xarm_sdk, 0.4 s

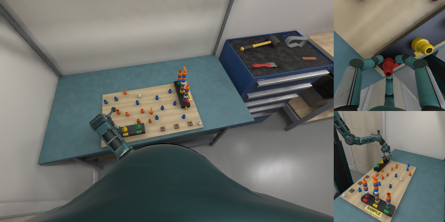R 435 307 64, 0 0 -100, -84 -54 0, 33, tips 0 -25 153, 21 12 153, -21 12 152. Base. Camera 98 -4 839, 51 -3 -86, -5 -100 0
arm.set_servo_cartesian([435.1, 306.6, 63.6, -179.7, 0.2, -57.0])
arm.set_gripper_position(191)
arm.move_thumb(0.0, -25.2, 152.5)
arm.move_index(21.5, 12.4, 152.8)
arm.move_middle(-21.4, 12.4, 152.4)
base.move(0.0, 0.0, 0.0)

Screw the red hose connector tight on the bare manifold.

arm.set_servo_cartesian([434.9, 307.0, 63.7, -179.9, -0.2, -57.9])
arm.set_gripper_position(131)
arm.move_thumb(0.0, -20.3, 152.5)
arm.move_index(16.5, 9.4, 152.8)
arm.move_middle(-17.4, 10.4, 152.4)
